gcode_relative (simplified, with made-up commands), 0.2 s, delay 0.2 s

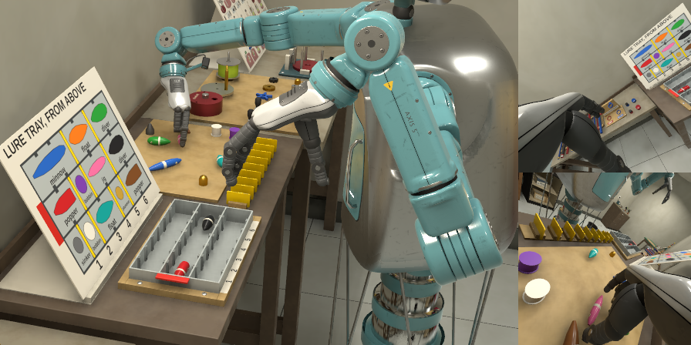R 510 -419 33, 0 2 -100, -17 99 2, 48, tips 15 3 125, 15 90 125, 6 44 74. L 309 475 389, 0 0 -100, -100 0 0, 96, tips 15 12 123, 21 -106 124, 4 -106 125. Base. Camera 352 1483 900, -2 -89 -45, -100 -1 5

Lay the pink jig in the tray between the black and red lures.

T1 G91 G1 X0.2 Y-0.1 Z-1.1
